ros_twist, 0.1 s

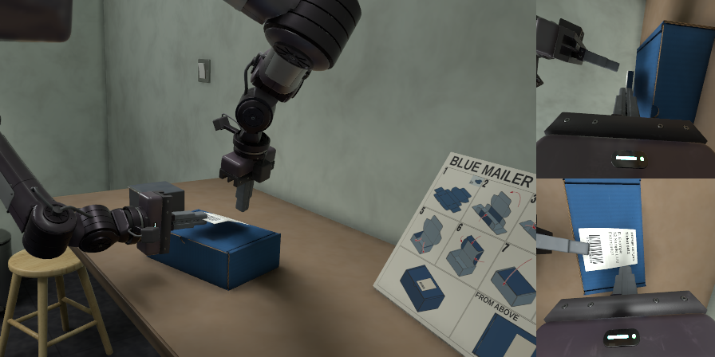R 478 -105 139, 16 28 -95, 98 3 17, 0. L 407 -56 113, 97 -22 -7, -7 2 -100, 0. Base. Camera -241 -774 427, 74 63 -23, 65 -76 4

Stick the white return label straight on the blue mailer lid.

right_twist: {linear: {x: 0.043, y: 0.077, z: -0.016}, angular: {x: -0.19, y: 0.00, z: -0.09}}
right_gripper: {position: 0.000}
left_twist: {linear: {x: -0.017, y: 0.006, z: -0.049}, angular: {x: 0.00, y: 0.00, z: 0.00}}
left_gripper: {position: 0.000}
cmd_vel: {linear: {x: 0.000, y: 0.000}, angular: {z: 0.00}}
